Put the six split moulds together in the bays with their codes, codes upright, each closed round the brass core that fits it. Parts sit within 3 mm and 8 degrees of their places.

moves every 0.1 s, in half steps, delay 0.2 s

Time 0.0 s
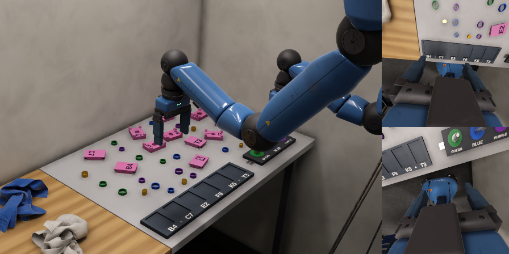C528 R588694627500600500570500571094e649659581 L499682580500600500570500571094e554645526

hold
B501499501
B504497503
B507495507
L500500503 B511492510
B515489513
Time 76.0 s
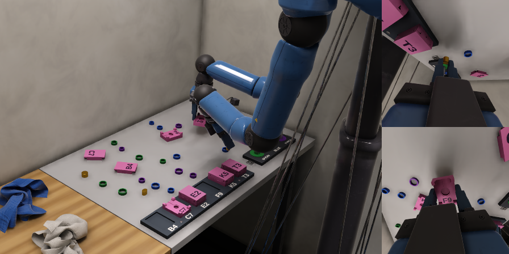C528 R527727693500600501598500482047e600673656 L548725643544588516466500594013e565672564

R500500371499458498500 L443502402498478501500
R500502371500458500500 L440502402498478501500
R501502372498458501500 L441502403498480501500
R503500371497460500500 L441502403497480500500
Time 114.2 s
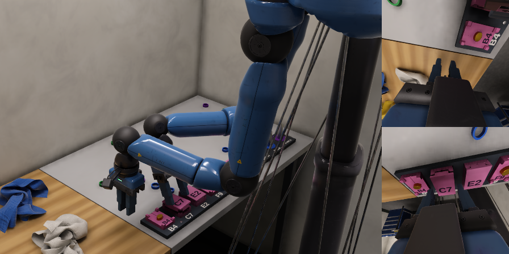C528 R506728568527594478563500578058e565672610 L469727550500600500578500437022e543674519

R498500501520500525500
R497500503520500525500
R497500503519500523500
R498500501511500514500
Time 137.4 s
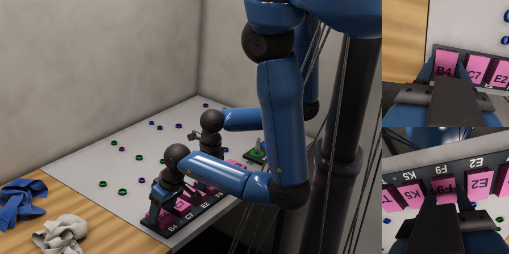C528 R529734598500600500437500422049e604672625 L493734554481597515564500577059e571670502

hold
L498490501
L500482500
L500480500
L500484500499500498500
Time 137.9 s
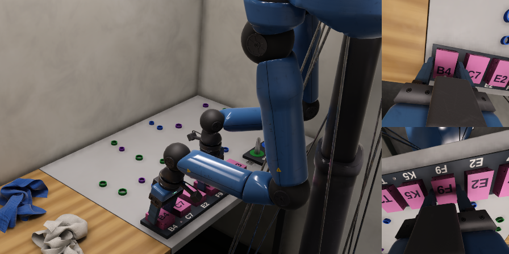C528 R529734598500600500437500422050e604672625 L493732554481597515564500577058e571670502

L500492500491500489500
L499500498484500480500
L500502497480500475500
L502500499481500477500
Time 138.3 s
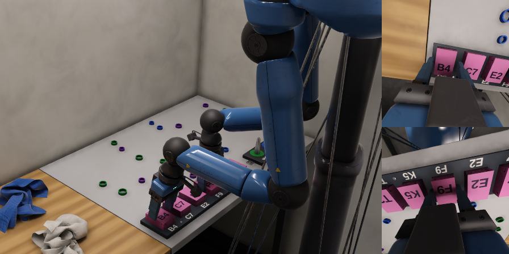C528 R529734598500600500437500422050e604672625 L493730554487598511564500577058e567672505

L502500499489500486500
L500500500
hold
L500500500500500500464
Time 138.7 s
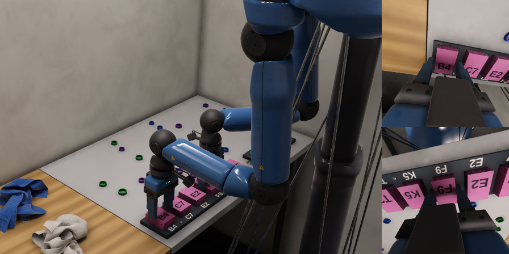C528 R529734598500600500437500422050e604672625 L494730553500600500564500577058e560673509

hold
hold
hold
hold
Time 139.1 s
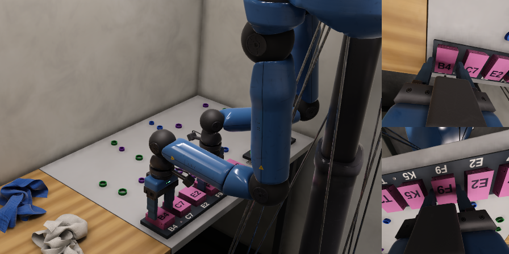C528 R529734598500600500437500422050e604672625 L494730553500600500564500577047e560673509

hold
hold
L498502501
L498506501
L500512500
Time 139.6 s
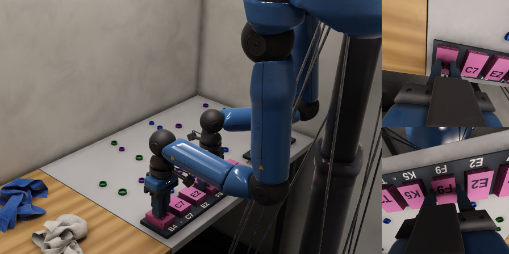C528 R529734598500600500437500422050e604672625 L494730553500600500564500577022e560673509

L500514500
L500512500
L500514500
hold
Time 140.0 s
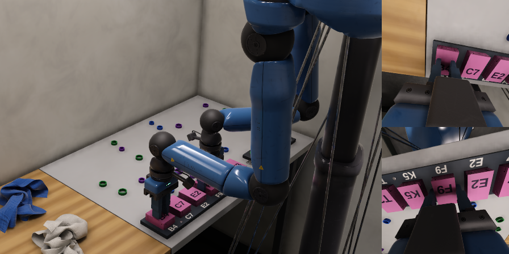C528 R529734598500600500437500422050e604671625 L494732553500600500564500577022e560673509

L500516500
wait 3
R500504500500500500510
R500502500500500500508
R500500500
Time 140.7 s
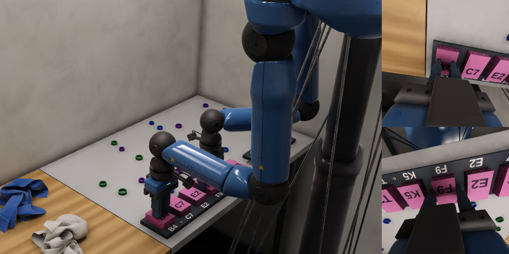C528 R529734598500600500437500422050e604672625 L494732554500600500564500577022e560673509

hold
hold
R498498501
R498490501
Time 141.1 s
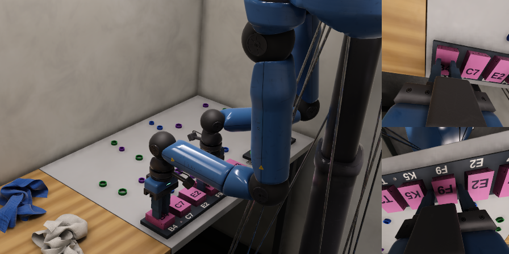C528 R530734598500600500437500422058e604672625 L494732554500600500564500577022e560673509

R497482500
R497480500
R498482501
hold
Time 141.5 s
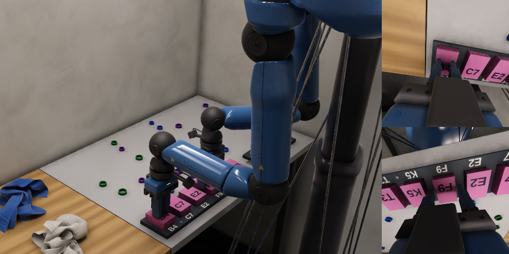C528 R530731598500600500437500422058e605671625 L494732554500600500564500577022e560673509

R497498500
hold
R497500500500500500464
hold
